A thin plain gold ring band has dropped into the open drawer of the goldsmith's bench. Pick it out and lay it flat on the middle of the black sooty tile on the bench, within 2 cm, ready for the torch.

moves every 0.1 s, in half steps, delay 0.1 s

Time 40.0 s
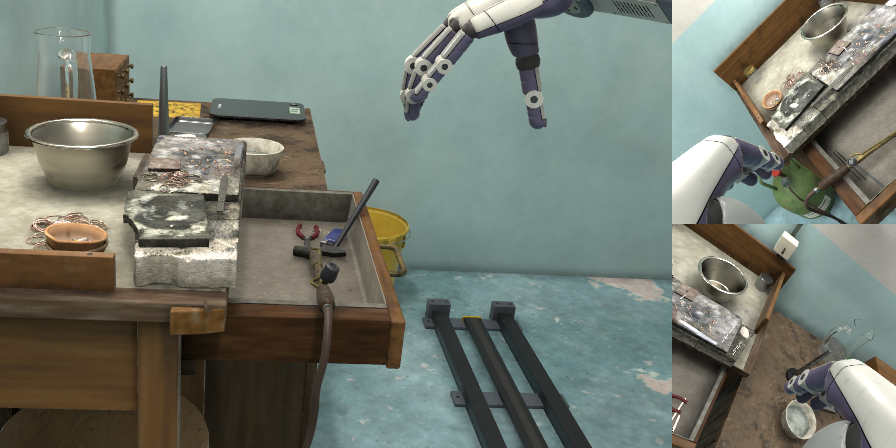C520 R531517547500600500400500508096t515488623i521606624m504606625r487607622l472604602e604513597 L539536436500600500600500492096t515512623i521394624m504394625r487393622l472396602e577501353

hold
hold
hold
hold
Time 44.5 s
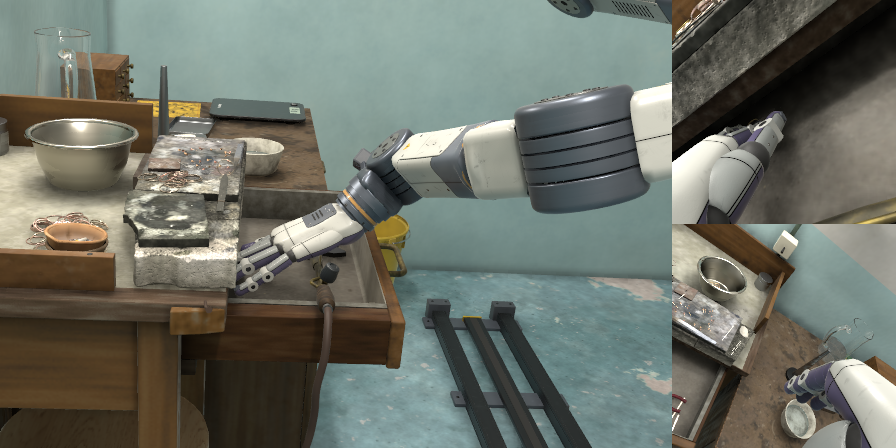C520 R531517547500600500400500508096t515488623i521606624m504606625r487607622l472604602e604513597 L493611476485599496596516525028t555396575i526359600m505347602r482356597l461379587e557538412

L470512499497498510500
L485510500499498503500
L496510501502500495500
L515504505503502492500
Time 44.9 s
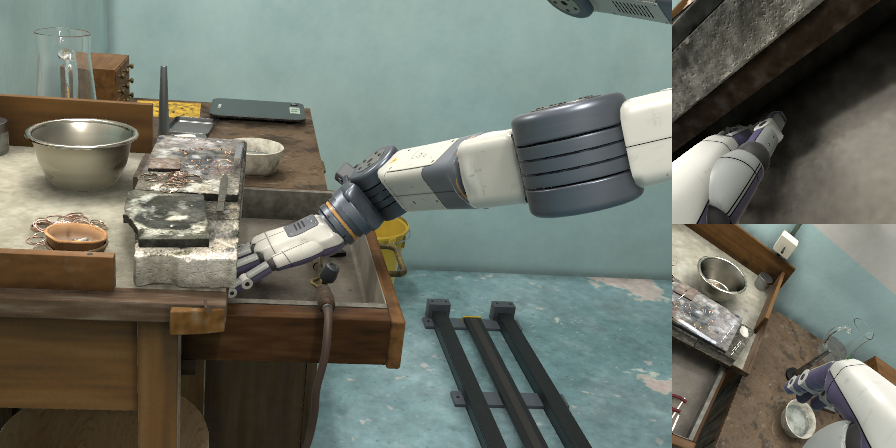C520 R531517547500600500400500508096t515488623i521606624m504606625r487607622l472604602e604513597 L489614476483598495595518526028t555396575i526359600m505347602r482356597l461379587e558540416

L530494510503504490500
L551484515505506481500m500501502
L565474518506510472500i501498496m500500501e492478469
L567468517508512465500e490472469
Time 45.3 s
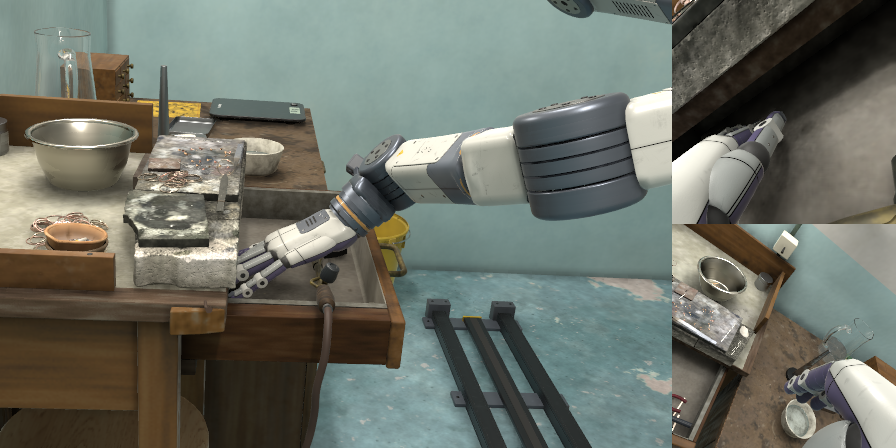C520 R531517547500600500400500508096t515488623i521606624m504606625r487607622l472604602e604513597 L499611478494600499597506522029t555396575i526359600m505346601r482356597l461378587e557538411

L560466515507512463500i500500499
L547464512506512461500
L541464512506512459500i500500499
L531466509506510459500i501496495
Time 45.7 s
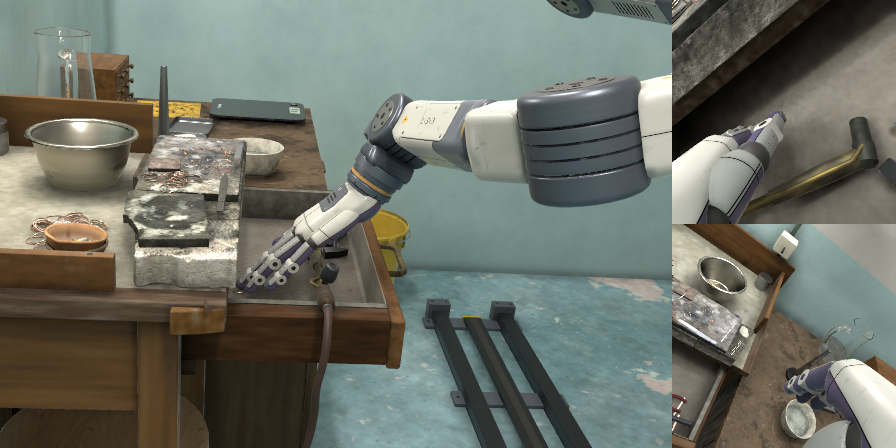C520 R531517547500600500400500508096t515488623i521606624m504606625r487607622l472604602e604513597 L511604481521598503597479513028t555396575i526361603m505346601r482356597l461378587e556533407

L526464507506508459500m500499499
L520466507506508459500m500499499l499498497
L515468505504508460500
L511468506504508460500i500497496
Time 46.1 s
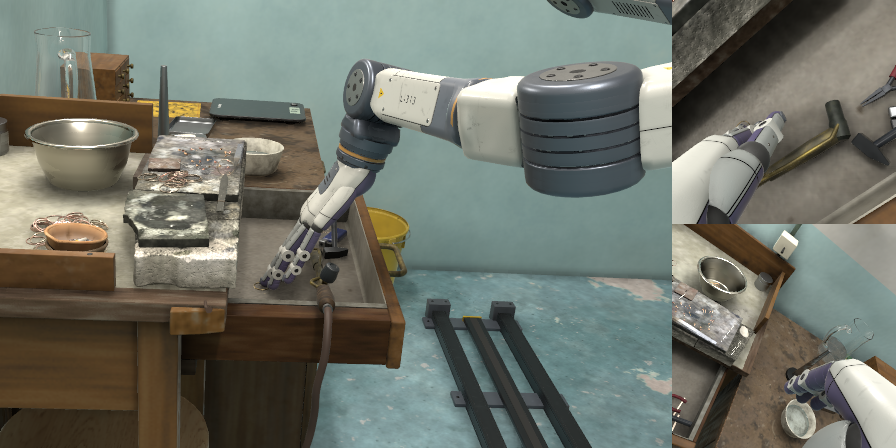C520 R531517547500600500400500508096t515488623i521606624m504606625r487607622l472604602e604513597 L516596482547588504588452507030t555396575i527360601m504344599r482356597l460378587e555531409

L509470507502508461500m500502502
L507472506502508461500
L504476505501506463500m500501500
L501482504501506470500m500502502
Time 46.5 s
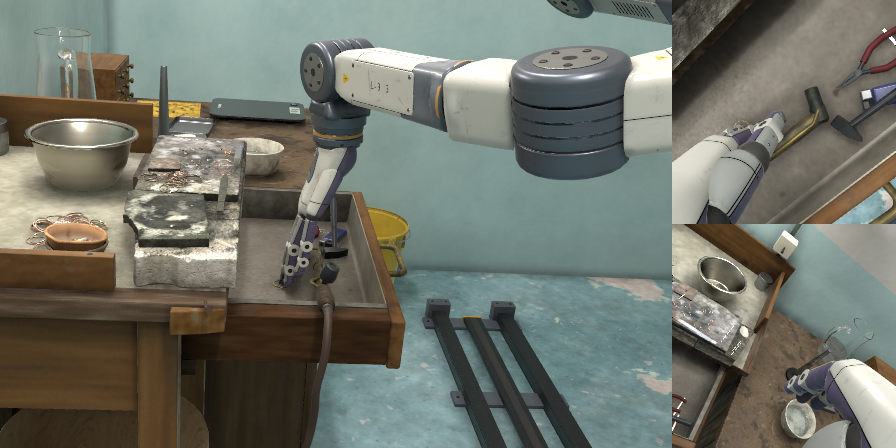C520 R531517547500600500400500508096t515488623i521606624m504606625r487607622l472604602e604513597 L518589484571570501570429502029t555396575i526360601m504345599r482356597l460378587e555530419

L501484504500504478500m500503503
L502470499500506494500m500503503
L498454494500508506500m500503503e491470482
L489450489501510519500m500499500
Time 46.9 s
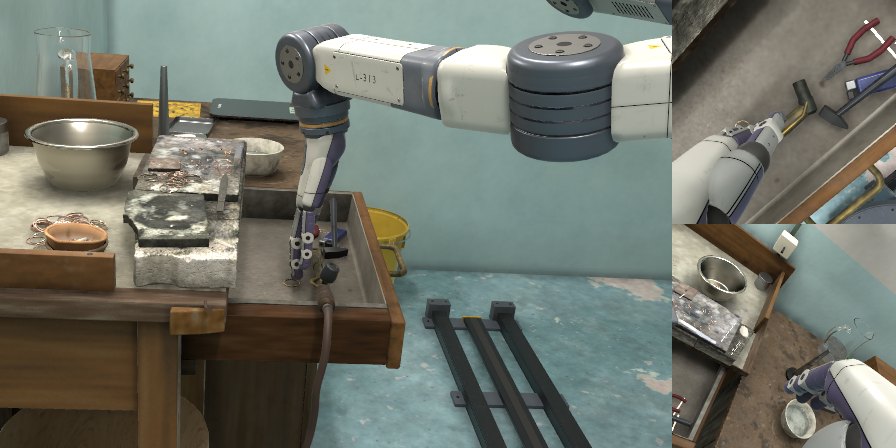C520 R531517547500600500400500508096t515488623i521606624m504606625r487607622l472604602e604513597 L519583483574567499567426499028t555396575i526360601m504348603r482356597l460378587e555527422

L482458488501512525500
L478474487502514527500
L478484487501514525500
L483496489501512519500
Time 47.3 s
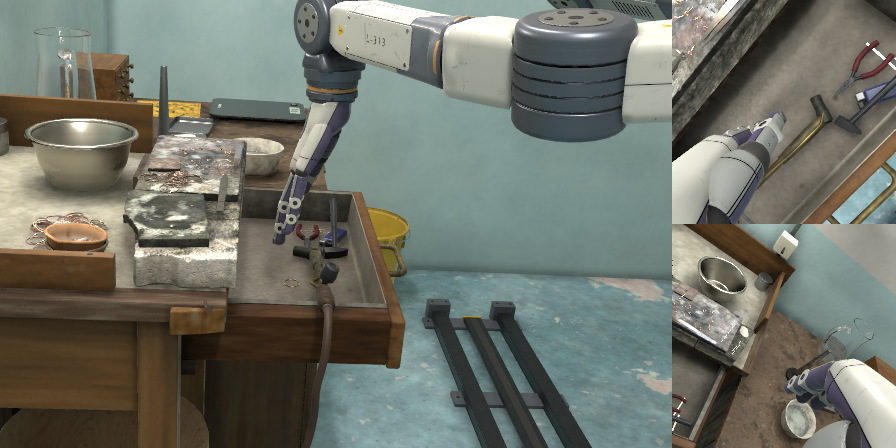C520 R531517547500600500400500508096t515488623i521606624m504606625r487607622l472604602e604513597 L514577480559581492580441490029t555396575i526360601m504346602r482356597l460378587e554522414

L486498492503508512500
L492502497502504506500
L497502499501502502500
hold
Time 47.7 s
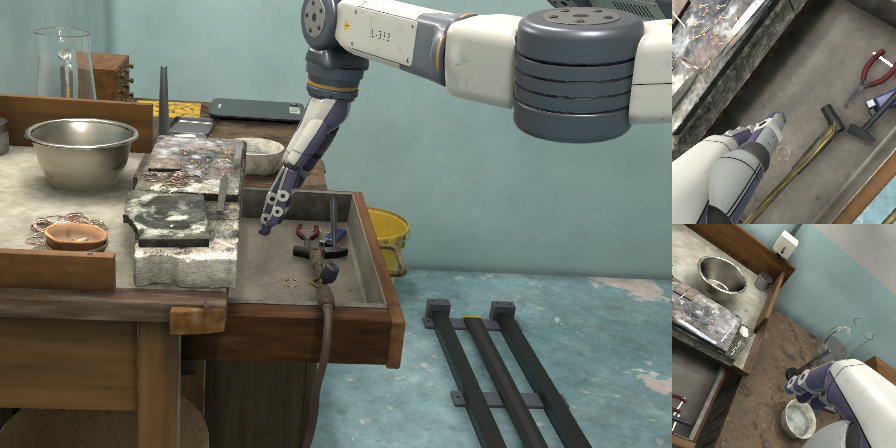C520 R531517547500600500400500508096t515488623i521606624m504606625r487607622l472604602e604513597 L512578480555583491582444487029t555396575i526360601m504346602r482356597l460378587e554522412

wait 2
Lt503501501i499499498m500501501l500499498
Lt518518510i496506506m499522516r500508508l500499499
Lt521546529i492516514m499569522r502548523l502519513
Lt500573542i491525517m501599489r506590504l511560513
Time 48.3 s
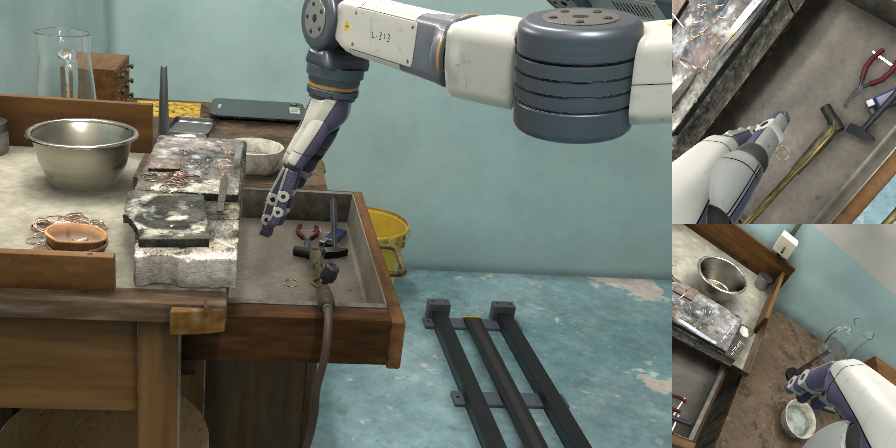C520 R531517547500600500400500508096t515488623i521606624m504606625r487607622l472604602e604513597 L512578480555583491582444487027t573415586i522368609m503377622r483372611l461383592e554522412

Lt458588539i494524514m503578458r507588464l517578483
Lt445570521i497513507m501536453r504549448l513555460
Lt459540504i498507503m501508477r502513465l511520464
Lt480516498m501501492l504502484
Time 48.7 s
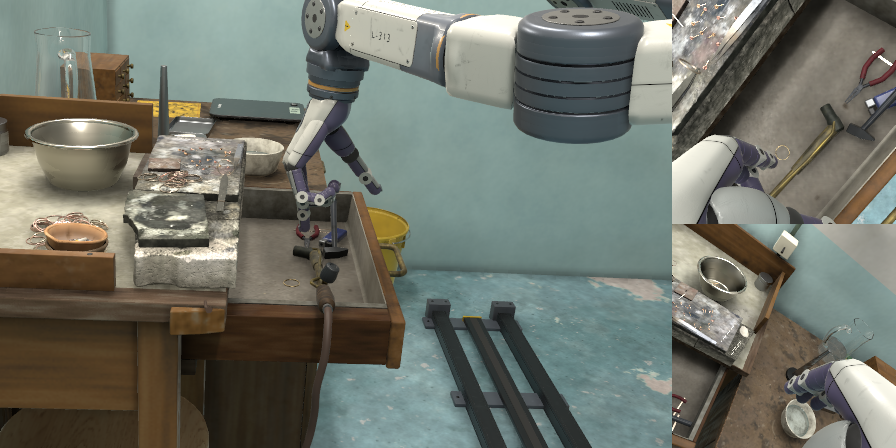C520 R531517547500600500400500508096t515488623i521606624m504606625r487607622l472604602e604513597 L512578480555583491582444487066t525505625i515393623m506456577r490459570l478461566e554522412

Lt490507498m500501497l501500495
L498500501501502502500t494488500i500512502r500500499l500499497
L498500501500508504500t497488501
L496502500501518508500t499489499i500513499
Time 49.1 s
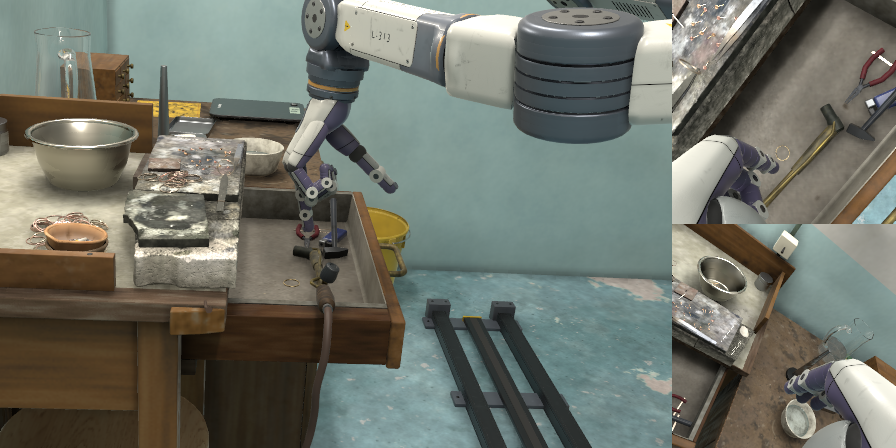C520 R531517547500600500400500508096t515488623i521606624m504606625r487607622l472604602e604513597 L512578480555583491582445486058t516503625i515402625m506457574r490460567l478461560e554522412

L493502498503528512500t500493494i500512491
L489504500503532514500t500491487i501513484l501500500
L490506502503534514500t500489484i501511485
L490508502504534516500t501490488i501510492
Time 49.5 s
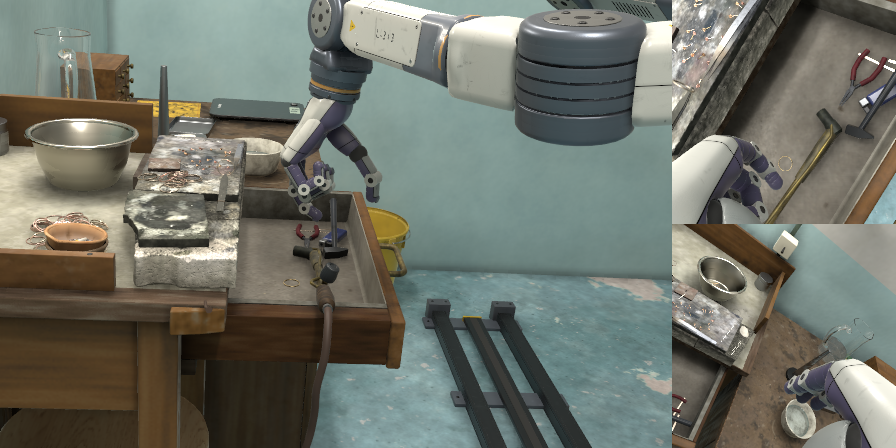C520 R531517547500600500400500508096t515488623i521606624m504606625r487607622l472604602e604513597 L510578480545588483582452470036t516489616i516420613m506457574r490460566l479461560e554522410

L489508500506534515500t500493495i499499500
L489508500508536514500t500494497i500504498m500500499r500500498l500500499e501504480
L489508500508536514500t501495499i501504499m500500501r500500499l500501500e501504480
L489510500508534514500t501497499i501502499e501504480
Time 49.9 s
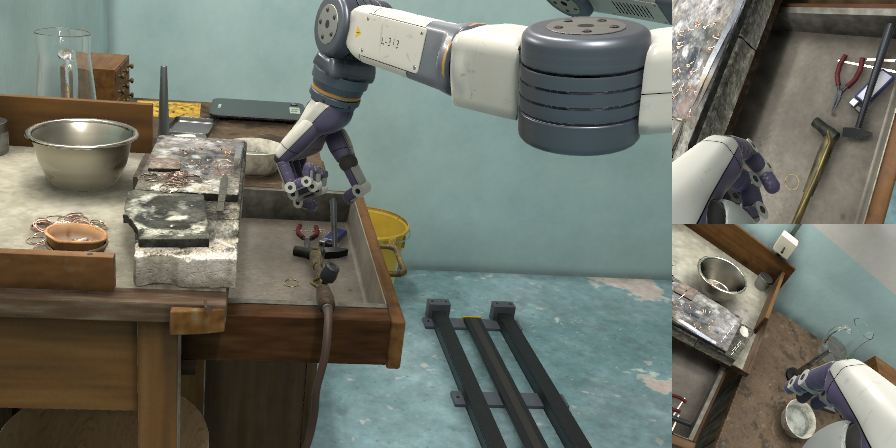C520 R531517547500600500400500508096t515488623i521606624m504606625r487607622l472604602e604513597 L507580480530592477576462448023t516480607i516426608m506457573r490460566l479461559e554523406

L490512502509534512500i500502500r500500501
L489512500511534511500t500499499i501505498m500500499r500499500l500500499
L489510500511534511500t500492498i502512496m500500497r500500498l500500498
L487510501511534511500t500499500i500502500m500499500r499500500l500499500
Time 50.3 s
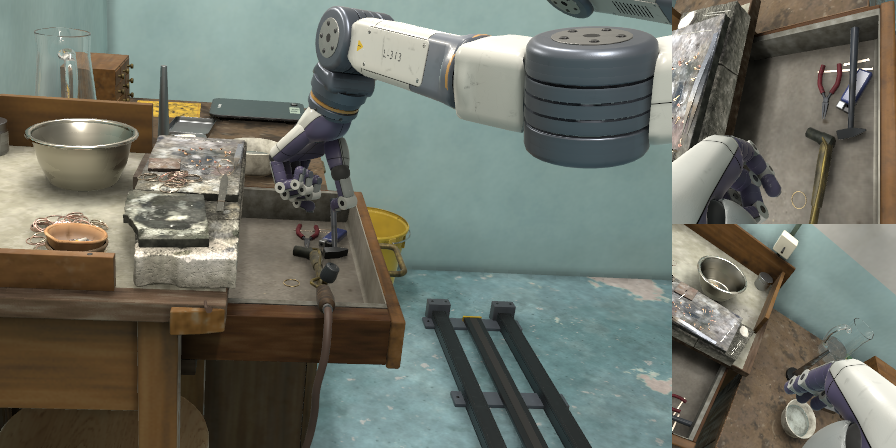C520 R531517547500600500400500508096t515488623i521606624m504606625r487607622l472604602e604513597 L504583479517596477564472428018t517477606i517431606m506457574r490460566l479461559e555526402

L487512501513534510500i499496502m500500501r500500501
L487514499513534510500t500504501
L487516501514534509500
L487520501514534508500
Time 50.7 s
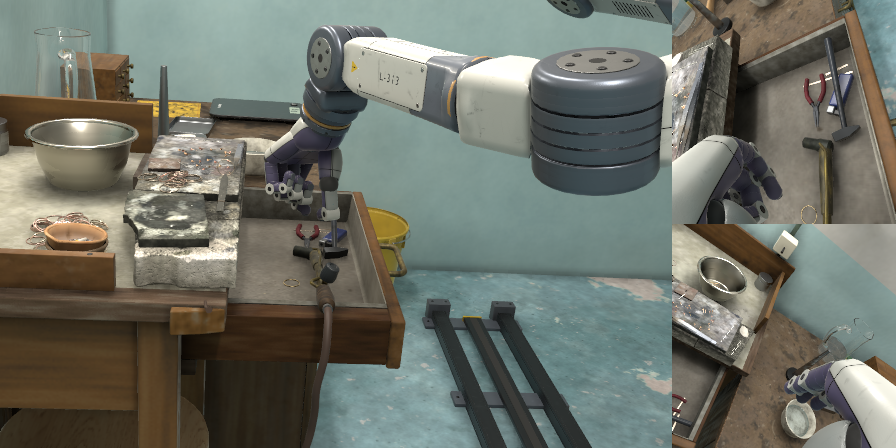C520 R531517547500600500400500508096t515488623i521606624m504606625r487607622l472604602e604513597 L501585480504598483546483413018t517476606i517430608m506457574r490460566l478461560e556530399

L487524499514534508500
L487530501515534505500
L487540499515534505500
L487542501512530504500
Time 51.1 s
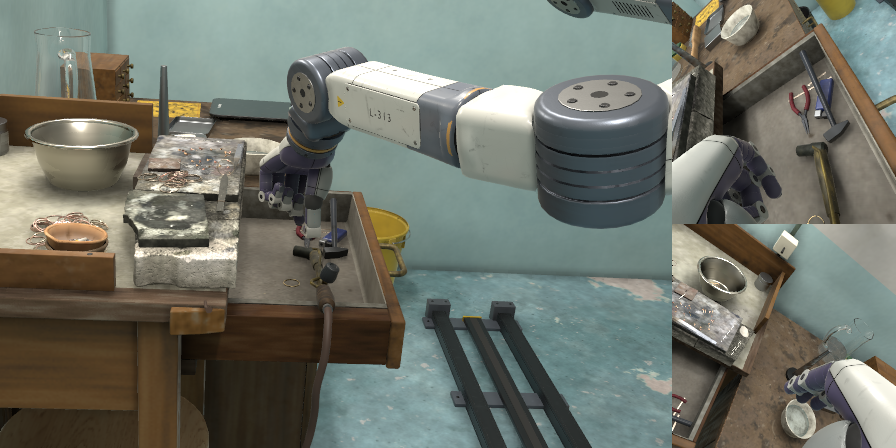C520 R531517547500600500400500508096t515488623i521606624m504606625r487607622l472604602e604513597 L498592480497600494521495402019t517477606i517430608m506457574r490460566l478461560e558537400

L492538501510524503500
L496526501507516502500
hold
hold
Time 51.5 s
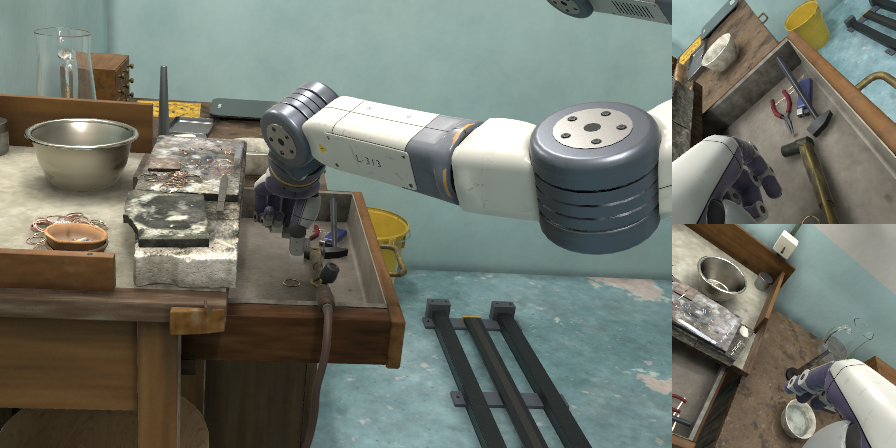C520 R531517547500600500400500508096t515488623i521606624m504606625r487607622l472604602e604513597 L497597481495600500509500400019t517477606i517430608m506457574r490460566l478461560e559541403

hold
hold
L498514501
L496528500
L496542500
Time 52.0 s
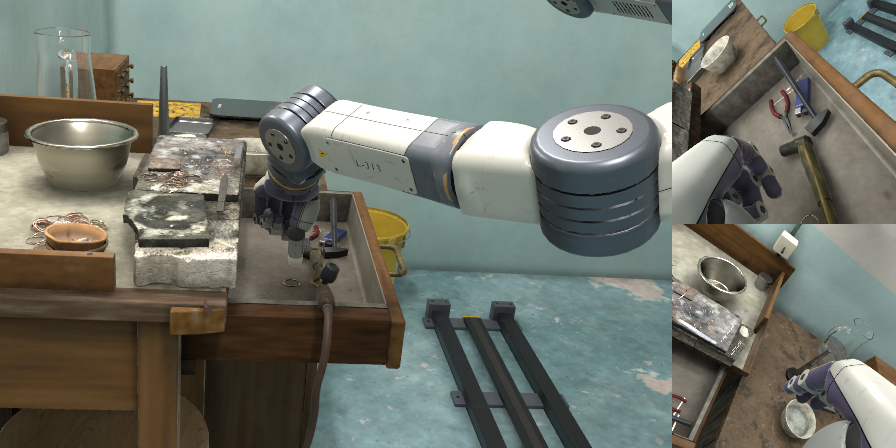C520 R531517547500600500400500508096t515488623i521606624m504606625r487607622l472604602e604513597 L497599481495600500509500400019t517477606i517430608m506457574r490460566l478461560e559542404

L497544499e503512514
L500540500
L500526500
L501514502
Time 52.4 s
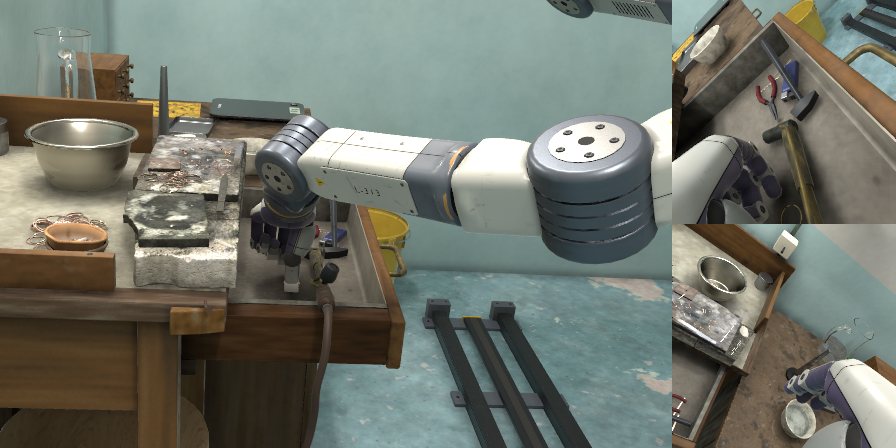C520 R531517547500600500400500508096t515488623i521606624m504606625r487607622l472604602e604513597 L496607481495600500509500400019t517477606i517430608m506457574r490460566l478461560e560544407

L499506498
hold
Lt500495500i500504501
hold
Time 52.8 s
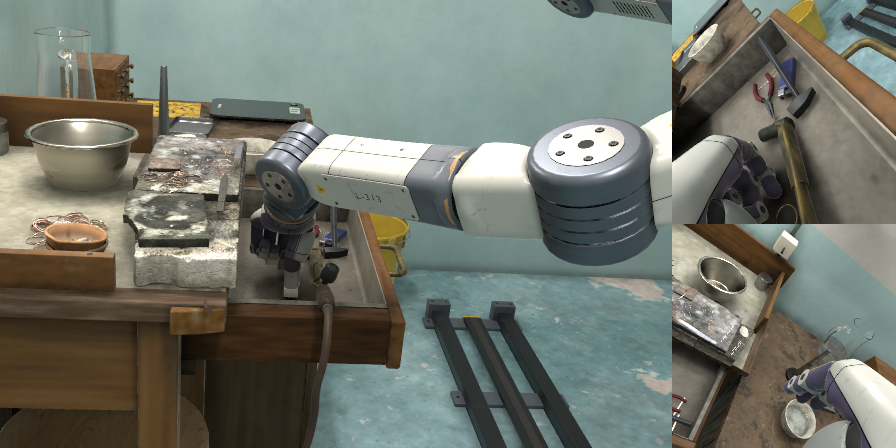C520 R531517547500600500400500508096t515488623i521606624m504606625r487607622l472604602e604513597 L496608481495600500509501400017t517476606i517431607m506457574r490460566l478461560e560545407

Li500504501
Li500504501
Lt500498500i500504500
Li501504500
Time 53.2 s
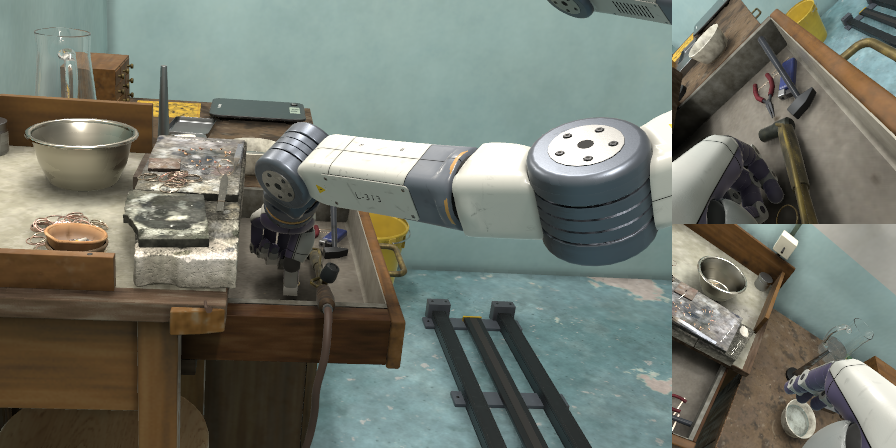C520 R531517547500600500400500508096t515488623i521606624m504606625r487607622l472604602e604513597 L496608481495600500509501400009t517471606i518436607m506457574r490460566l478461560e560545407

Lt501497500i501504501
Lt500497500i500504501
Lt500497500i500504501
Lt500500499i500501499
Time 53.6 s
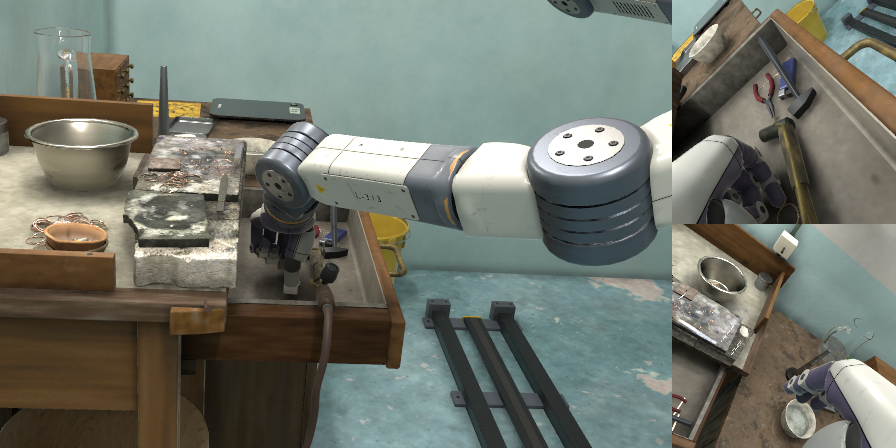C520 R532517547500600500400500508096t515488623i521606624m504606625r487607622l472604602e604513597 L496607481495600500509501400007t517470607i518439608m506457574r490460566l478461560e560545407

Lt501497498i501503498m500500497r500500497l500500498
Ll501500497
L501504497t500496499i500504499m500500497r500500497
L501498497m500500497r500500497l501499498
L501490497m500500497r500500497l500500498
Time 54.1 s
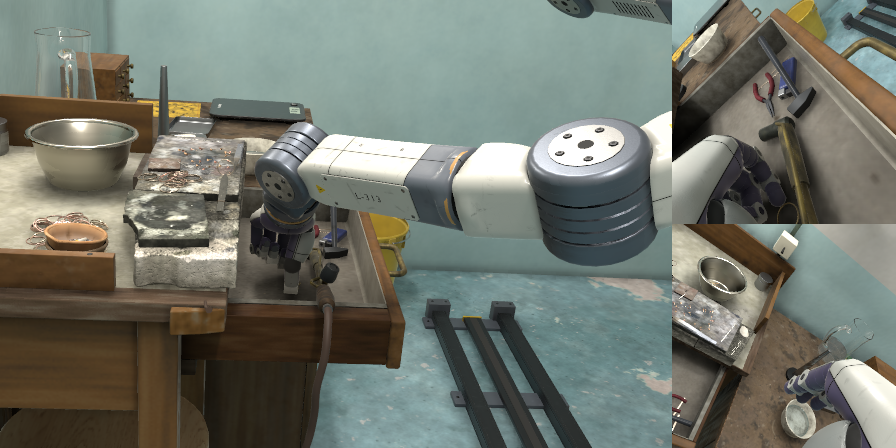C520 R531517547500600500400500508096t515488623i521606624m504606625r487607622l472604602e604513597 L496607481495600500509500400007t517469607i518438608m506457570r490460562l479460556e560545406

L499478498m500500497r500500497l500500498
L500468500m500500497r500500497l500500498
L501460502
L500458500m500499498r500499498l500499498
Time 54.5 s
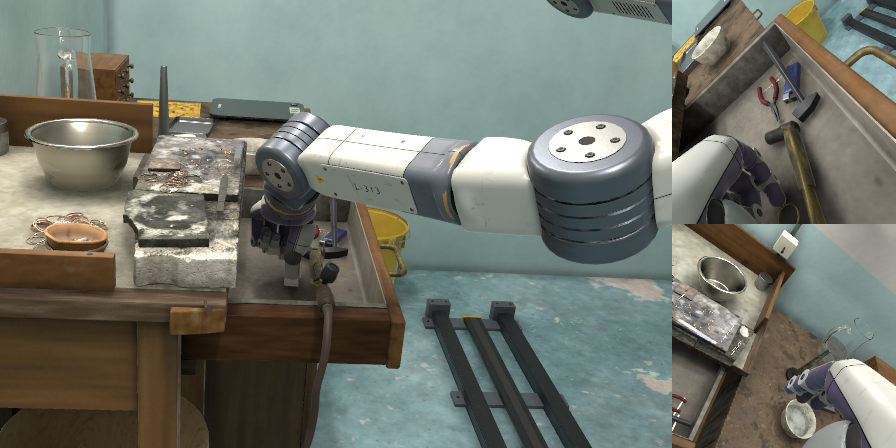C520 R531517547500600500400500508096t515488623i521606624m504606625r487607622l472604602e604513597 L496603481495600500509500400007t517469607i518438608m506457567r490460559l479460554e559542404

L500470500
hold
Lm500499499r499498499
hold
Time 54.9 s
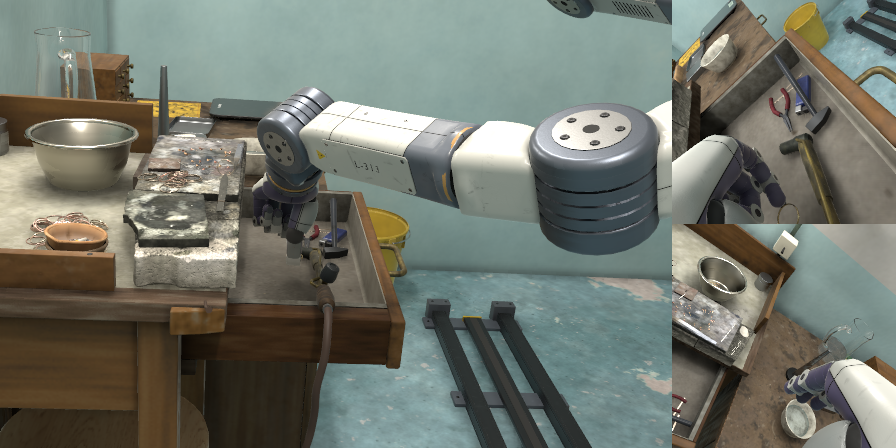C520 R531517547500600500400500508096t515488623i521606624m504606625r487607622l472604602e604513597 L496598481495600500509500400007t517469607i518438608m506455565r490458557l478459552e559541403

hold
L503482501
L504458500500498500500
L502426499500494500500
L501408497500490500500e487450473
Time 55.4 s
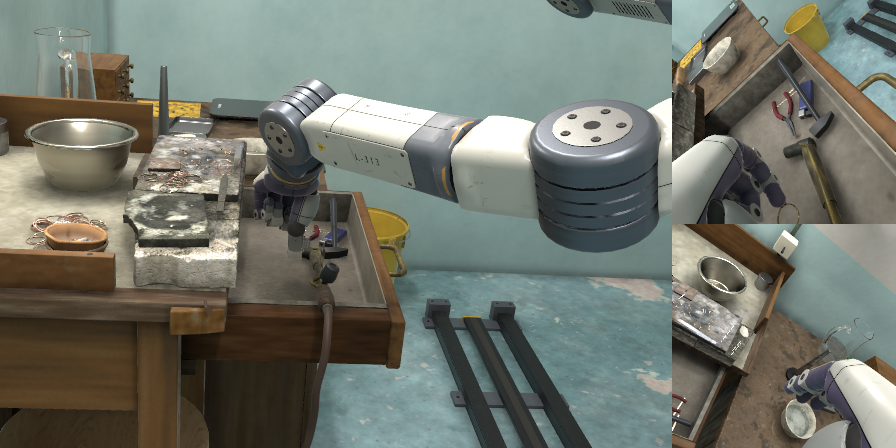C520 R531517547500600500400500508096t515488623i521606624m504606625r487607622l472604602e604513597 L497592481495600500510500401008t517469607i518438608m506455564r490457557l478459552e558538401

L491404493500480500500
L480414486500468500500
L468432474500462500500
L457446461500462500500
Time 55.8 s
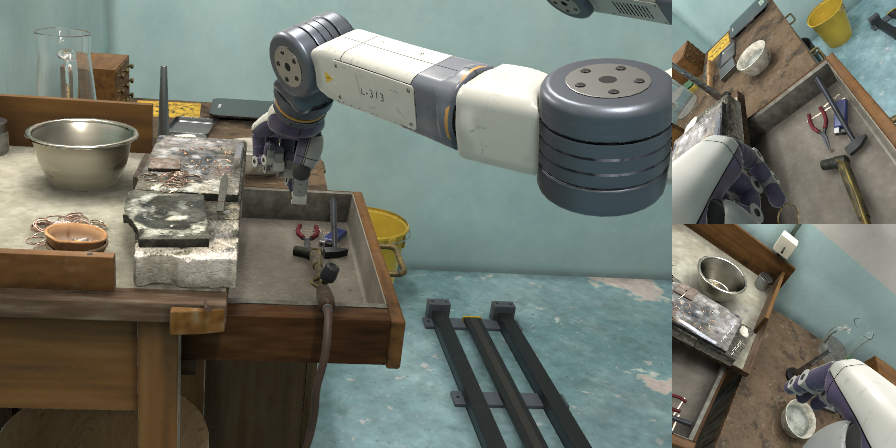C520 R531517547500600500400500508096t515488623i521606624m504606625r487607622l472604602e604513597 L494574479495600499527500404008t517469607i518438608m506455564r490457557l478459552e556528395

L449464453500462500500
L445478448500462500500
L443488447500462500500
L440492446500462500500
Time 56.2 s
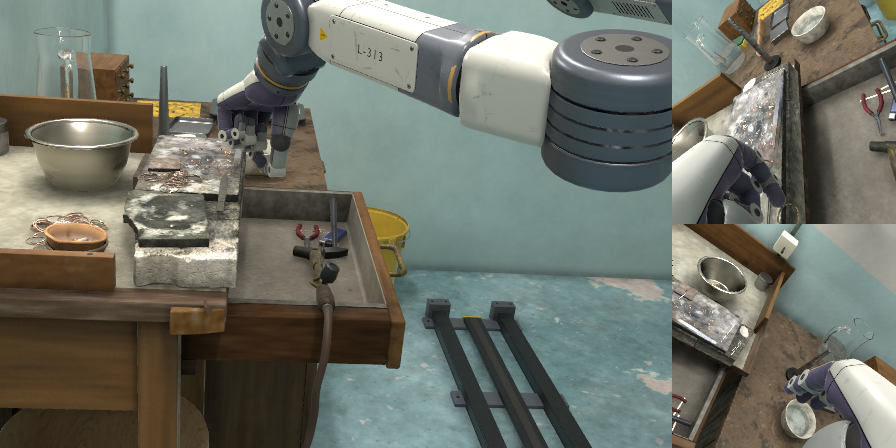C520 R531517547500600500400500508096t515488623i521606624m504606625r487607622l472604602e604513597 L482567468496600497554500416008t517469607i518438608m506455564r490457557l478459552e556524393

L440496444500462500500
L440502444498462501500
L443510447498464501500
L448518454500470500500e499492513
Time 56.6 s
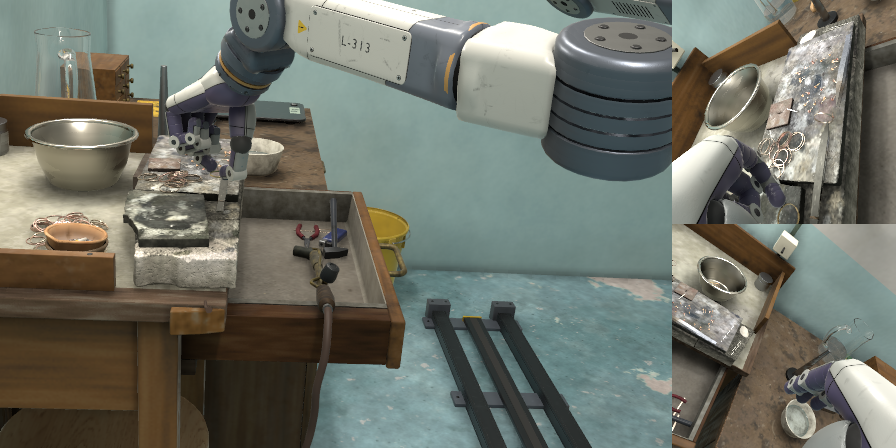C520 R531517547500600500400500508096t515488623i521606624m504606625r487607622l472604602e604513597 L472567458497600496573500431008t517469607i518438608m506455564r490457557l478459552e555522394

L459530460500476500500
L469536471499484503500
L484534487
L494528496500498500500
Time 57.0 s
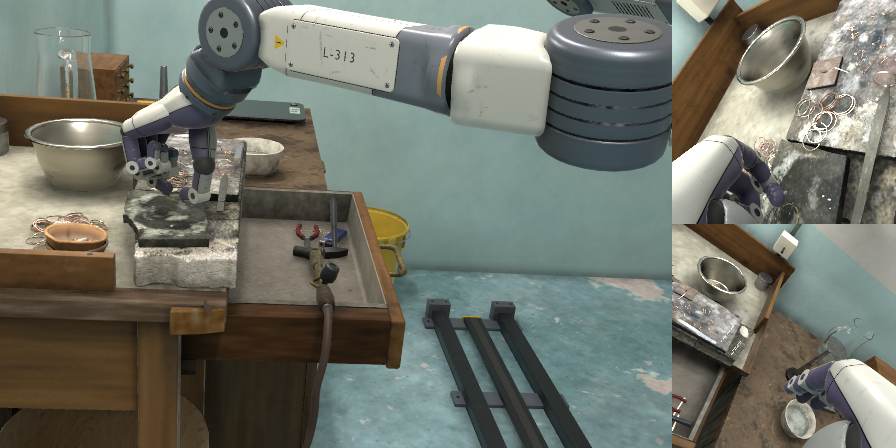C520 R531517547500600500400500508096t515488623i521606624m504606625r487607622l472604602e604513597 L464574450497600495582500443008t517469607i518438608m506455564r490457557l478459552e555523397

hold
hold
hold
hold
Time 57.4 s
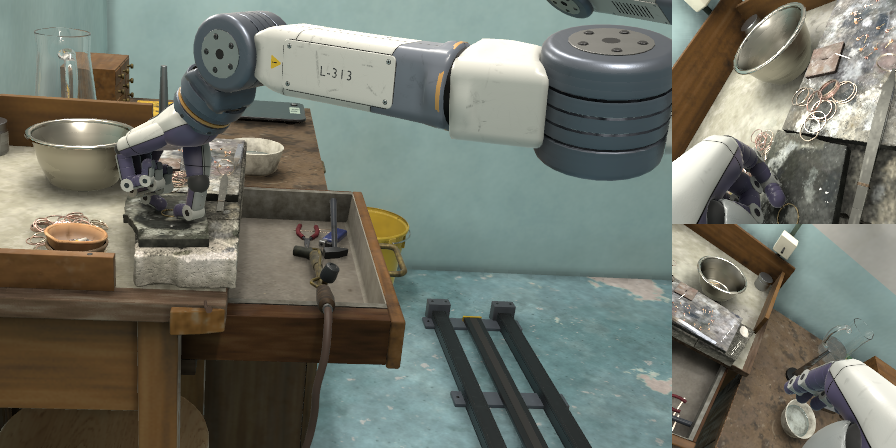C520 R531517547500600500400500508096t515488623i521606624m504606625r487607622l472604602e604513597 L464575450497600496582500443008t517469607i518438608m506455564r490457557l478459552e555524397

Lt500498499i501502499
L500500500t500499500i500501500
Lt500502500i500498500
Lt500505501i499495500
Lt500505500i499494500m500500501r500500501l500500501
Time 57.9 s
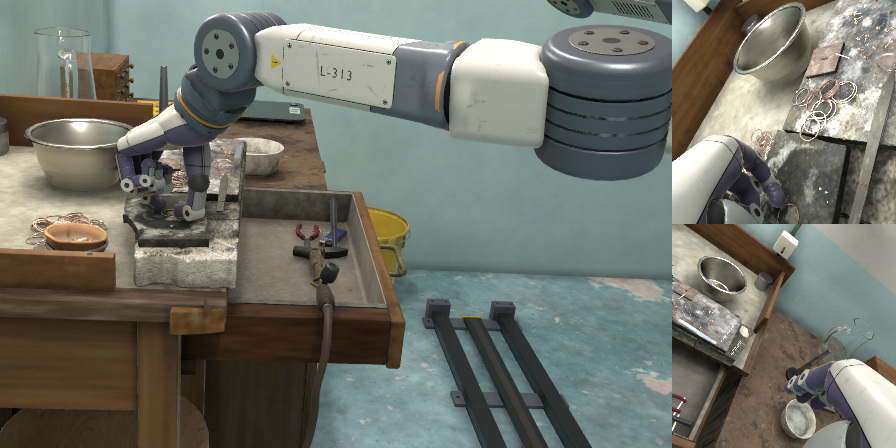C520 R531517547500600500400500508096t515488623i521606624m504606625r487607622l472604602e604513597 L463575450497600496582500443011t517471607i518436608m506455564r490457557l478459552e555524397

Lm500501504r500500503l500502502
Lt500501499m500501504r500500502
Lr500500502l500500502
L500492500t499504500i499496500m500500504r500500502l501500502
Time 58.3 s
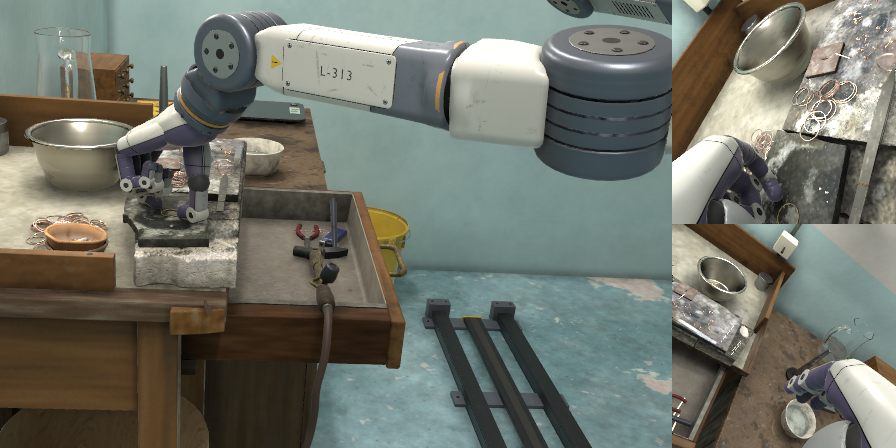C520 R531517547500600500400500508096t515488623i521606624m504606625r487607622l472604602e604513597 L464575450497600496582500443015t517474606i517432608m506456569r490457560l478460555e555524397

L500476500m500500504
L505450496t499507501i499492500m500500504r500503504l500500502
L517426489t499505500m500500503r500502504l500500502
L534416478t499505500i499494500
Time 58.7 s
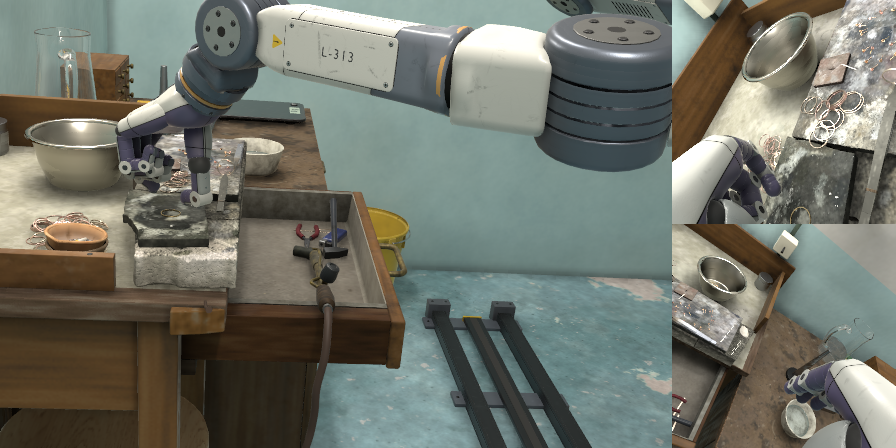C520 R531517547500600500400500508096t515488623i521606624m504606625r487607622l472604602e604513597 L466564449497600496582500443027t516482607i516424608m506456574r490460564l478461557e555520394

L551418465r500500502l501500502
L562432456t500503501i500497501e528470412
L571442451i500499501e533472410
L568460454l500500501e537480419
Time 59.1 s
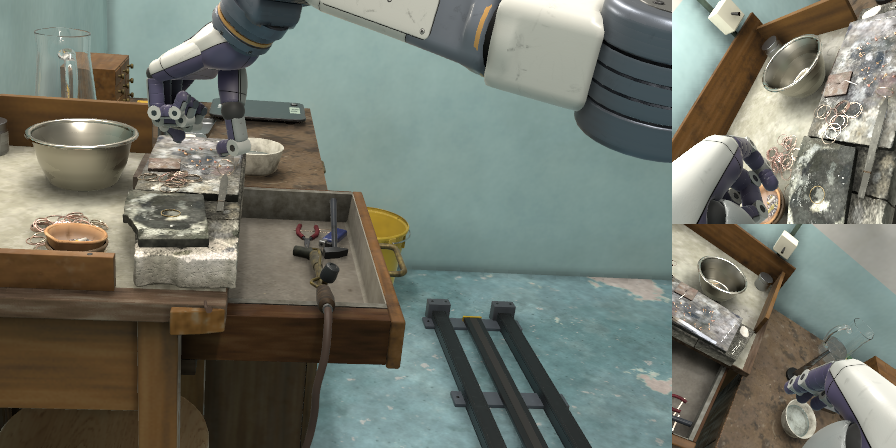C520 R531517547500600500400500508096t515488623i521606624m504606625r487607622l472604602e604513597 L478550440496600496582500443032t516485608i516421609m506456574r490460566l479461559e560514377

L553476464
L531490479
L512500493
L502502499
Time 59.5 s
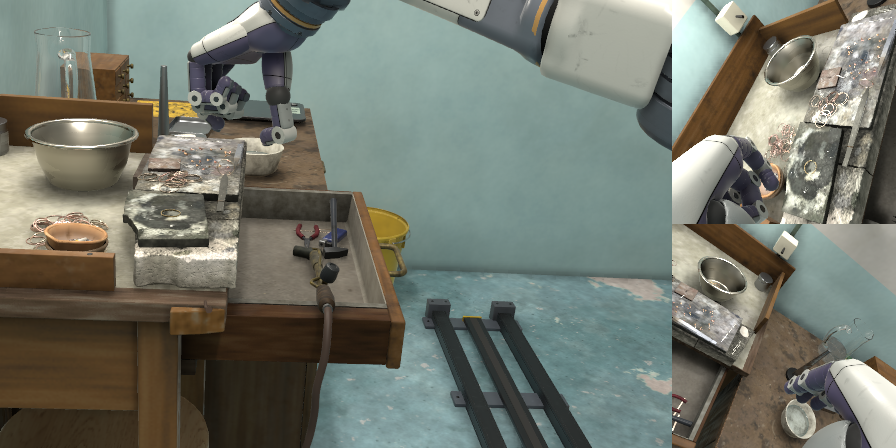C520 R531517547500600500400500508096t515488623i521606624m504606625r487607622l472604602e604512597 L484548436497600496582500443032t516485608i516421609m506456574r490460566l478461560e564513368

hold
hold
hold
L500500500
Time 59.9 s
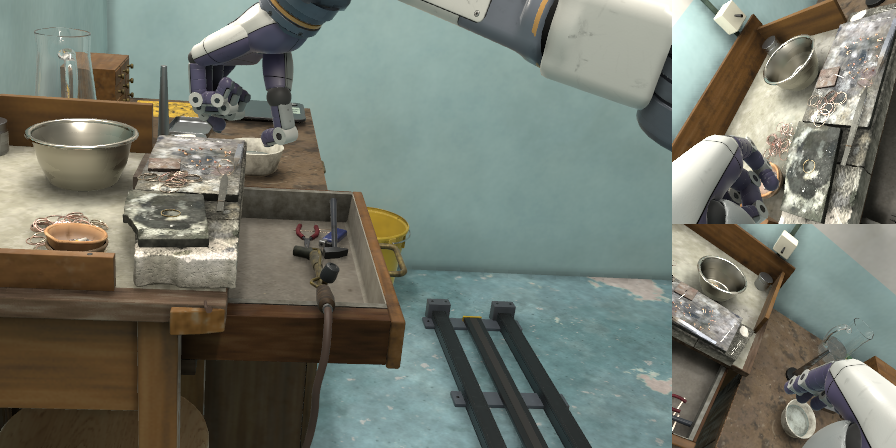C520 R531517547500600500400500508096t515488623i521606624m504606625r487607622l472604602e604512597 L484548436497600496582500443032t516485608i516421609m506456574r490460566l478461560e564513368

hold
hold
hold
hold
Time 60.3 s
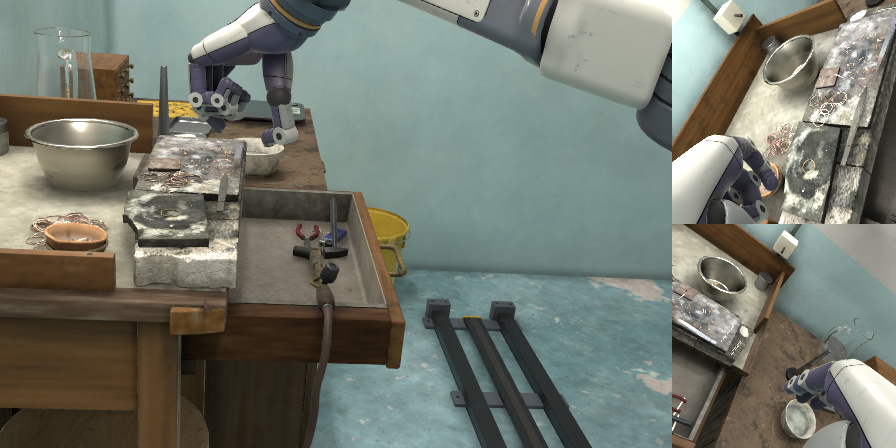C520 R531517547500600500400500508096t515488623i521606624m504606625r487607622l472604602e604512597 L484548436497600496582500443032t516485608i516421609m506456574r490460566l478461560e564513368

done
